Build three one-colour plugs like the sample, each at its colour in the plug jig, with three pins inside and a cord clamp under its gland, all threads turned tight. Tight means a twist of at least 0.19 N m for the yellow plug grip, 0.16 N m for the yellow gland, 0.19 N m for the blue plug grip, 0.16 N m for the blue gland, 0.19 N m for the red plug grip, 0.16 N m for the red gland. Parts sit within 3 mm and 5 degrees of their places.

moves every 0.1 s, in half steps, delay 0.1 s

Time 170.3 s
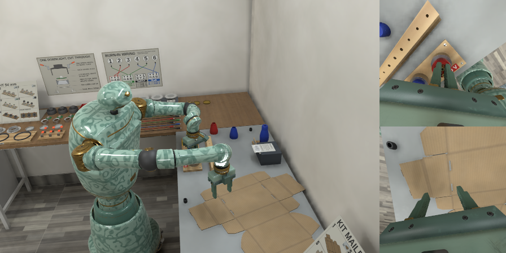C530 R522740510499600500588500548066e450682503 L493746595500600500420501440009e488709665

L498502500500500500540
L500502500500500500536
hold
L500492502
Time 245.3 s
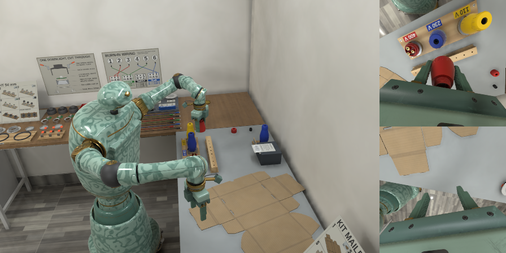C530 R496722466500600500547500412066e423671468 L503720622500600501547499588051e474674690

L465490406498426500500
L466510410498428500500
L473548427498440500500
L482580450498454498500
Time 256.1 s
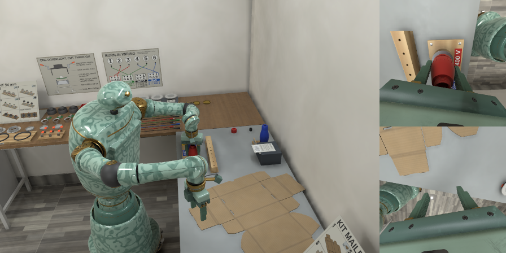C530 R496722466500600500547500412066e423671468 L491746598501600500402501521051e487711667

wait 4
L496498499
hold
hold
L496498499500502500510
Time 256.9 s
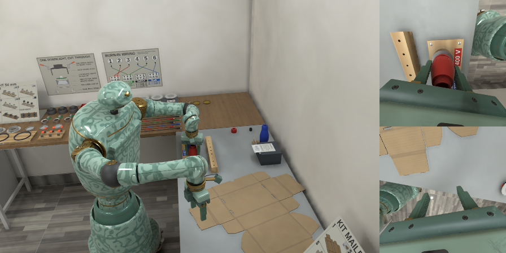C530 R496722466500600500547500412066e423671468 L491746598501600500402500521051e487711667

L496498499500502500509
hold
hold
L498498502500472502500
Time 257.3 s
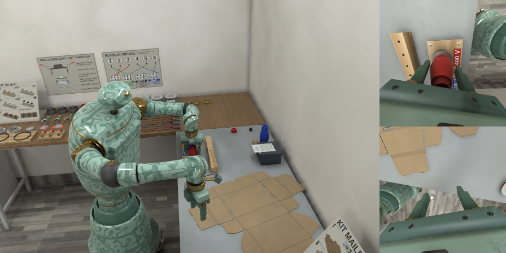C530 R495722465500600500547500412066e423671468 L491746597501600501402501522060e487711666

L498498500500426500500e503484506
L500498500500392500500
L500500500500382500500
L500498502500380500500
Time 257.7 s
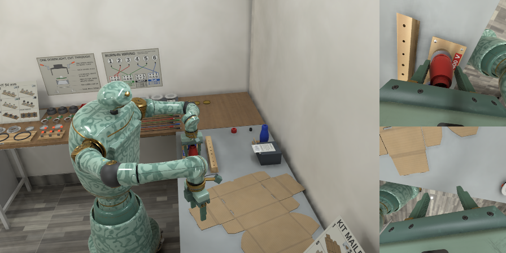C530 R496722466500600500547500412066e423671468 L491746597500600500403500477060e488707667

L498498502500378500500
L498498500500380500500
L498498500502380500500
L498498500502380500500
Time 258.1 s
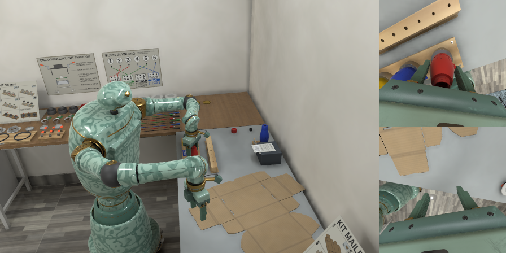C530 R496722466500600500547500412066e423671468 L491746598500600500456500410060e488699669

L500498500500380500500
L500498500500380500500e500476502
L500498500500378500500
L498500500502378500500
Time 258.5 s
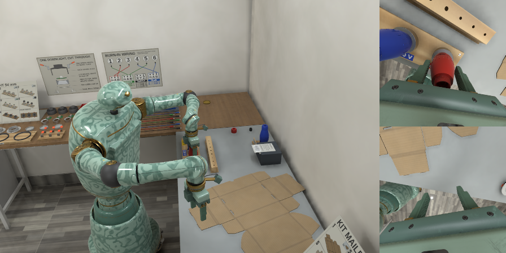C530 R496722466500600500547500412066e423671468 L491745598500600500541500409060e489693670

L498498502502380500500
L498498500500380500500
L500498500500380500500
L500498500500378500500
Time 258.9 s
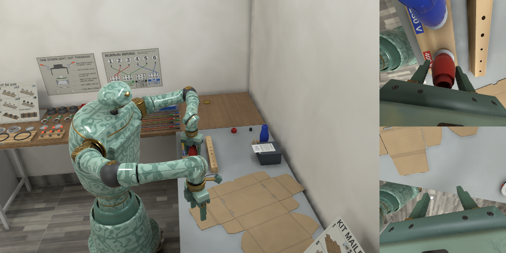C530 R496722466500600500547500412066e423671468 L491745598500600500597500474060e489686669

L500498500500380500500
L498498500500380500500
L498498500500380500500
L498498502500380500500
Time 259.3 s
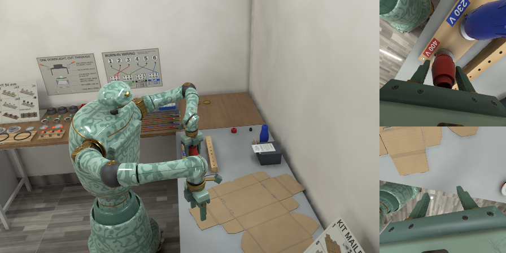C530 R496722466500600500547500412066e423671468 L491745597500600500581500558060e488680669

L498500502500378500500
L498500500500404500500
L500498500500450500500
L500498500
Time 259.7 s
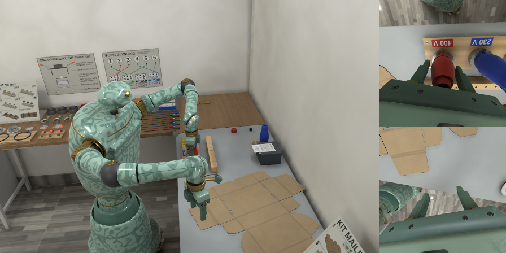C530 R496722466500600500547500412066e423671468 L491746598501600500514500599060e487674668

hold
hold
L498498500500502500460
L498498500500500500460
